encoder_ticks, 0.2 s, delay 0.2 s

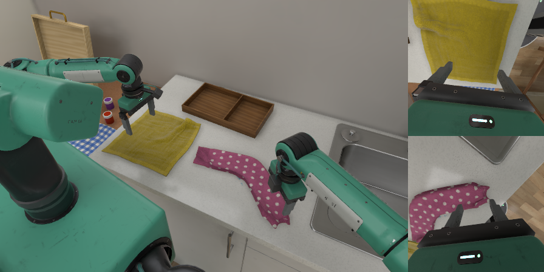R joints 94 59 -93 124 -89 88 -77, 469 -252 75, 0 1 -100, -62 -79 -1, 64. L joints 89 63 -81 126 95 -97 -22, 451 277 116, -1 0 -100, -100 -7 1, 110. Torso joints 630. Base. Camera 14 -345 757, 56 44 -71, 59 -80 -3
3112,2719,985,3464,1039,3052,1176,64,3060,2764,1129,3487,3129,942,1796,110,630,0,0,2048

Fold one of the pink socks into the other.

3039,2749,964,3476,952,2960,1150,64,3060,2763,1129,3486,3128,942,1796,110,630,0,0,2048
